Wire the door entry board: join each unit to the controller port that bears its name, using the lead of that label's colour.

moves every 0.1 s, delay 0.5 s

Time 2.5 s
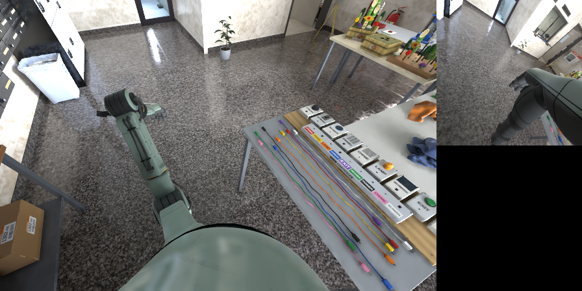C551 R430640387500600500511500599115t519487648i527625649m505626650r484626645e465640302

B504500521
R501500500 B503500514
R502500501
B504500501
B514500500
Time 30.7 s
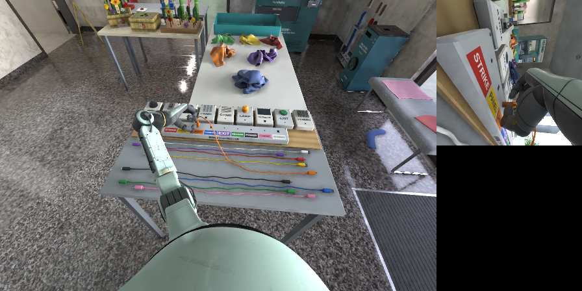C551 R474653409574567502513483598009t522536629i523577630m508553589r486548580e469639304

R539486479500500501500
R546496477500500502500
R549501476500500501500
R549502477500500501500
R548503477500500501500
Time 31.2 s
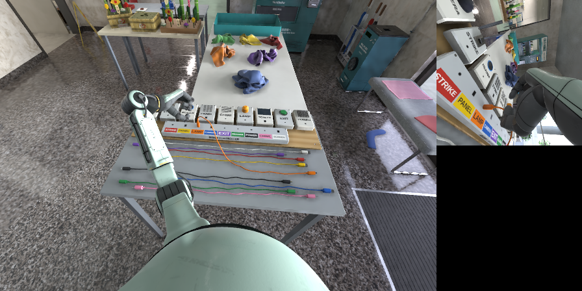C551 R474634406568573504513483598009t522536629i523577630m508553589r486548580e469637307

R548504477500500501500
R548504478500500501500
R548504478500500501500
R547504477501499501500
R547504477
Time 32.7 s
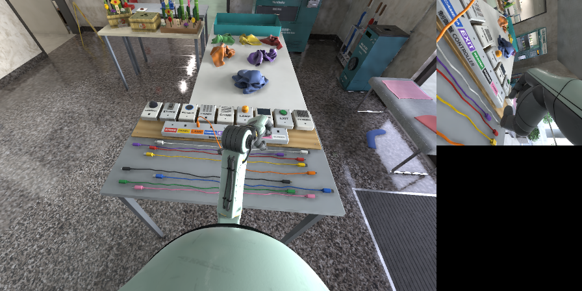C551 R553638367561579509510481598009t522536629i523577630m508553589r486548580e508661276

R545516479500499501500
R543521482500499501500
R535526486
R526529490501500501500
R515524495
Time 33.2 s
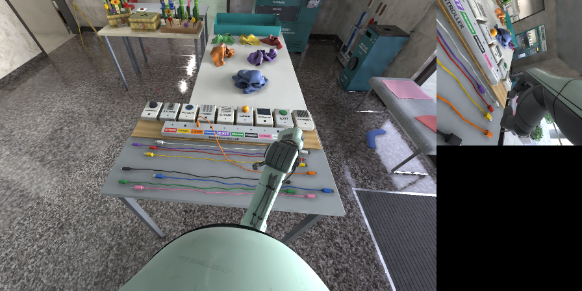C551 R579643355558581511509480598009t522536629i523577630m508553589r486548580e517662268

R507517499
R503510500
R501504500
hold
R499501500
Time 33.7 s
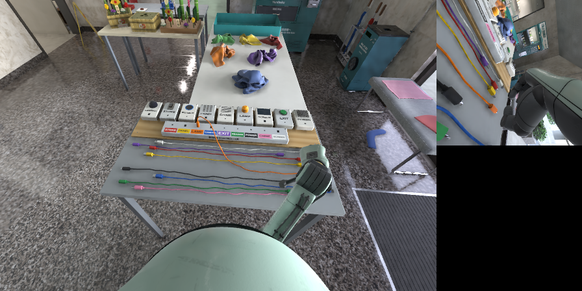C551 R596656348556582513508480598009t522536629i523577630m508553589r486548580e519664260

hold
hold
hold
R500503500499500493500
R501506501499500486500
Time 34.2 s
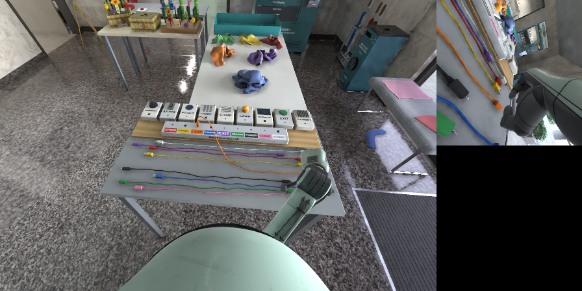C551 R597659348556582513508480598009t522536629i523577630m508553589r486548580e518664259

R500508501500500484500
R500508500501499484500
R501508500500499484500
R501508500500500485500
R500510500500500491500
R500511500
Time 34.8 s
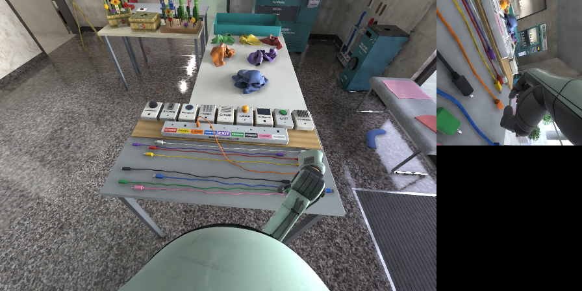C551 R598661348566574512505480598009t522536629i523577630m508553589r486548580e512666255

R501507497500500499500
R500503494498500500500
R500501493494500500500
R500502494491500500500
R500503495491500500500
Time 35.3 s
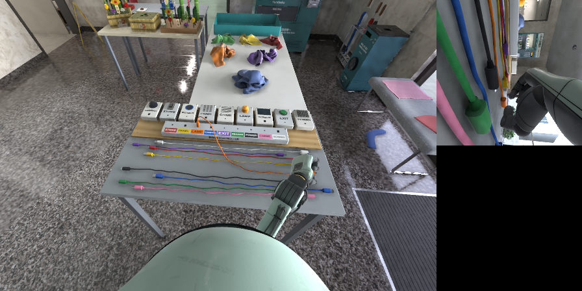C551 R599665348582557512500479598009t522536629i523577630m508553590r486548580e506667248

R500503495492500500500
R500502496
hold
Rt501500500
Rt501501500i500499500
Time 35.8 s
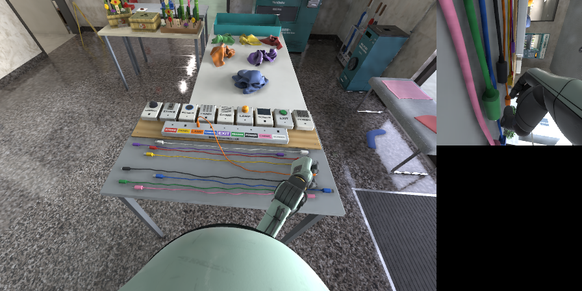C551 R599667345582557507500489599009t522536629i523577630m508553589r486548580e506667248

Rt501504500i501495500
hold
Ri501495500
Ri500495500
Rt501497500i499500500
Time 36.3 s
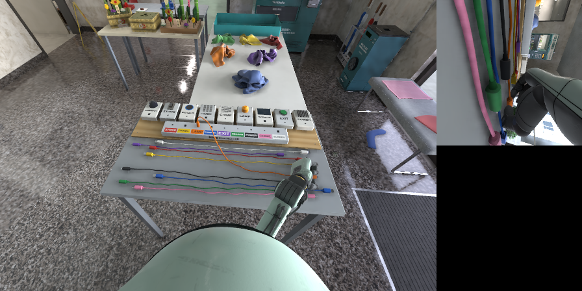C551 R599668344582557504500494600009t522537628i523577630m508553589r486548580e506667249

Rt501500499i500498498m500500499r500500499
Rt501504498i501495497m500499496r500500496
Rt501506498i501494497
Ri501495498m500500496r500500496
Rt500503500i500497500m500500496r500500497
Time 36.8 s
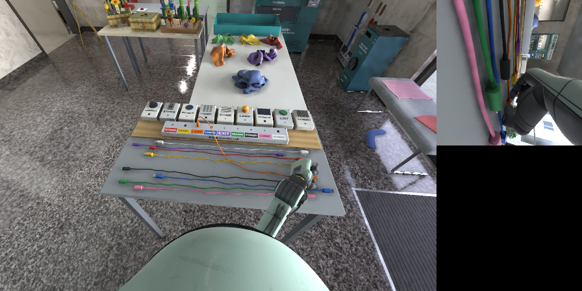C551 R599668344582557504500494600003t522540629i524571631m508553590r486548580e507667249

Rm500500496r500500497
Rt501503499m500500496r500501497
R500499500i501496498m500500496r500501497
R497493502500500501500t501506497i501494497m500500497r500501497
R492486506500501503500t501506497m500501497r500501497
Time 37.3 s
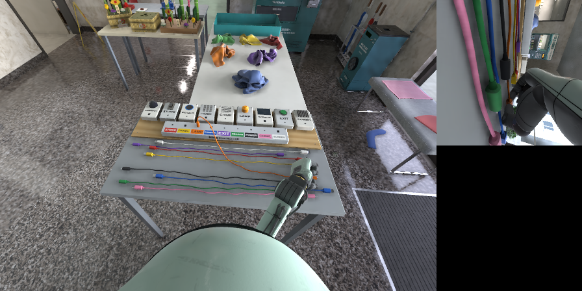C551 R599668344582557504500494600002t522540628i524569630m508552585r486548575e506667249

R484480513501502509500t501508497i501493497
R478477521502502516500m500501498r500501498
R476478527503502518500i502492497r500502499
R476483529503502519500t502510496i502491495m500501499
R476486530502503519500t502509497i501492496r500501499
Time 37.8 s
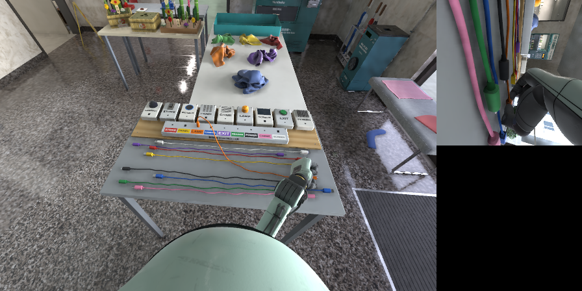C551 R598666344581558504500494600001t522540628i524569630m508552579r486550570e508666251

R476487531502503519500t502510496i501491495
R476490532503502518500t503511495i502489494
R477491532503502518500t503513494i503488493
R477492532503503519500t503515493i503487492
R477492532503503519500t503516492i502485491
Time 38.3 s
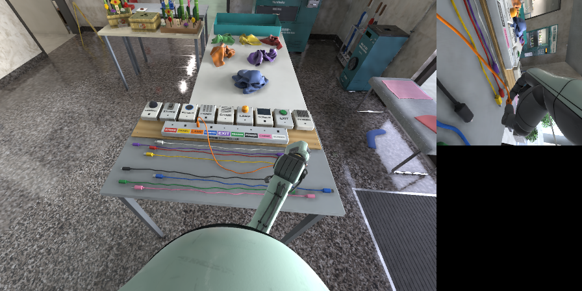C551 R585656357560580504507490599002t521540628i525569631m508554576r486552568e517662269

R477493532503502518500
R478494532504502518500
R477494532504503518500
R477494531503503518500
R477494531503502518500
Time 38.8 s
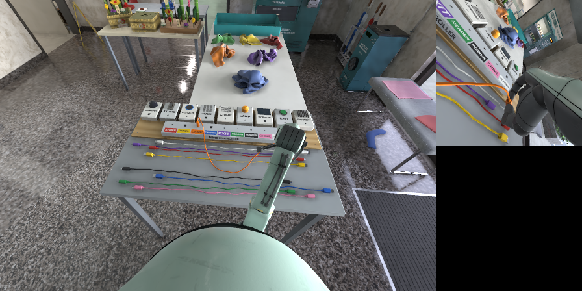C551 R570651375529595505516490598001t522541628i527569631m508554576r486552567e524654286

R478495531504502518500t506514493i495485490
R478496532504503518500
R477498532504503518500
R477500532504502518500
R478502531504502518500i501485491
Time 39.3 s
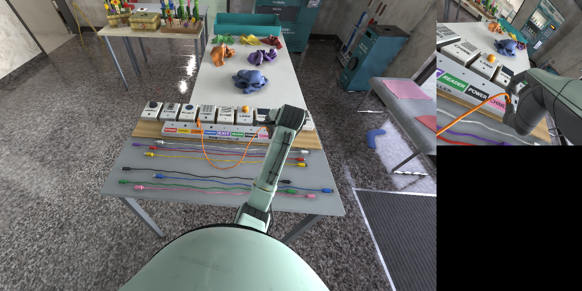C551 R556648393495599510524492597000t520543627i533567631m508554576r486552567e527647298

R480506528503503516500
R483510524503503514500
R489511516503502509500i503487492
R494512508502501505500
R497509503t502513493i502488492
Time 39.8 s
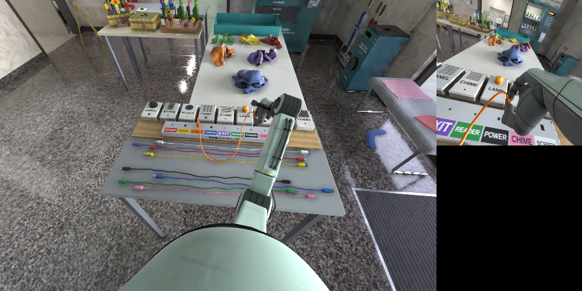C551 R541647412462591516530496595001t522541628i526568631m508554576r486552567e529641305

R499504501t501509496i499491494m500500499
Rt501506497i499494496
hold
R501500500i501495497
hold
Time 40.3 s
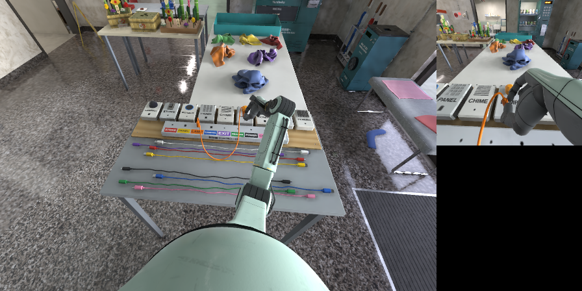C551 R534651421446582520534499594000t525542628i527568631m508554576r486552567e528640306

Rt501508497i501493497m500500501
hold
hold
R500492498
R501483495500500497500
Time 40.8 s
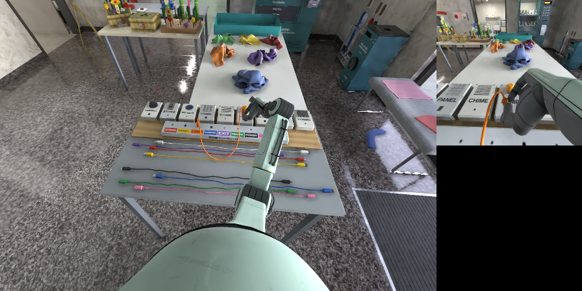C551 R534652421446582520534499594000t525542628i525567631m508554575r486552567e528640306

R503479487498499491500
R503480480497498485500t501508496i502492495
R504486475496498482500t501510495i502490494
R505493472496498482500t500511494i502489493
R505498471496498482500t501513493i503487492
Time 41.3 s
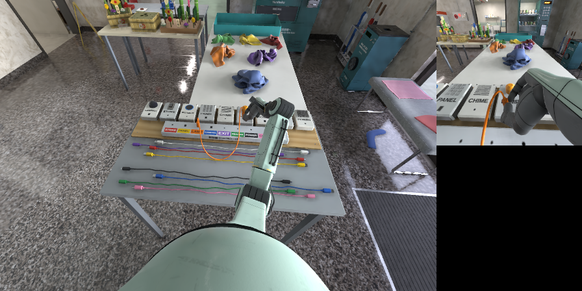C551 R534650421447582520534499594000t525542629i524567631m508554576r486552567e528640306

R505501470496498482500t501514492i503486491
R505502470496497482500t501516492i502484490
R505504471495497482500i499483488
R506507471495498482500t503516492
R505508471495498481500i502484489
